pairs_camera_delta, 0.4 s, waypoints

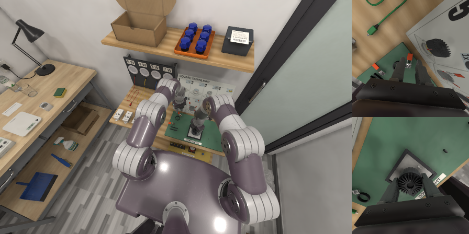R 147 101 948, 0 51 86, 51 74 -44, 59. L 25 -55 1027, 0 51 86, 90 -37 22, 29. Base. Camera 1763, 0 -51 -86

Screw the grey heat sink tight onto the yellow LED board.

R: position x=+0 y=+0 z=+1 rotation rx=+0.1 ry=+26.1 rz=+44.1 grip=-8 | L: position x=+0 y=+0 z=+0 | base forward=+0 left=+0 turn_left=+0.0
